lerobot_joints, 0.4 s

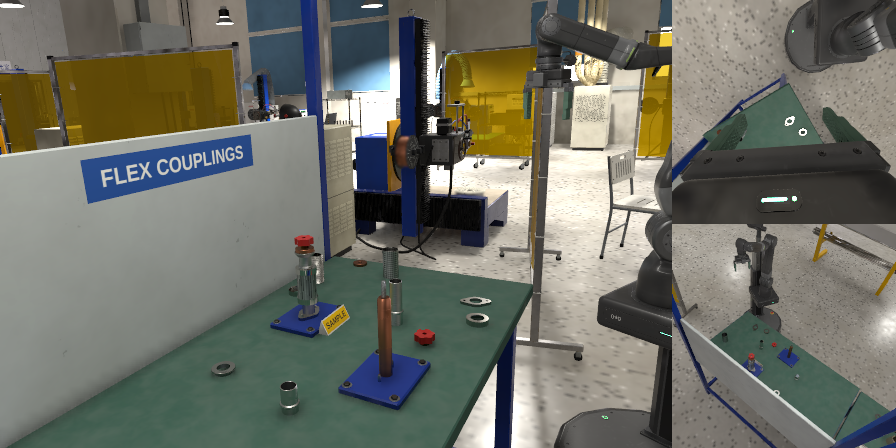R joints 55 3 63 0 114 -55, 191 -303 481, 0 0 -100, 0 100 0, 110. Torso joints 392. Base. Camera 1477 579 580, -53 -81 -26, -83 55 -5
{"j1.pos": 55.0, "j2.pos": 3.2, "j3.pos": 62.8, "j4.pos": 0.1, "j5.pos": 114.0, "j6.pos": -55.0, "grip.pos": 100, "t1.pos": 391.9, "forward.pos": 0.0, "left.pos": 0.0, "turn_left.pos": 0.0}

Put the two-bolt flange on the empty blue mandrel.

{"j1.pos": 55.0, "j2.pos": 3.2, "j3.pos": 62.8, "j4.pos": 0.0, "j5.pos": 114.0, "j6.pos": -55.0, "grip.pos": 100, "t1.pos": 391.9, "forward.pos": 84.8, "left.pos": 77.6, "turn_left.pos": -10.3}
